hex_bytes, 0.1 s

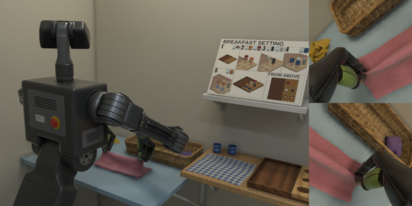R -51 635 1444, -13 97 -22, 49 26 83, 0, tips 14 35 125, 21 50 125, 5 50 127, -13 47 121, -27 49 109. L -245 637 1560, -13 97 -23, -50 -26 -82, 0, tips 15 -35 124, 22 -49 125, 3 -48 125, -13 -47 122, -27 -49 110. Base. Camera 707, 1 23 97, 100 -2 0

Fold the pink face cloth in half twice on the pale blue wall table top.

80084984D824801819FFF8008008008008008008008008008008008008008008007FD7B1852800800800FFF800800800800800800800800800800800800800800800800800800
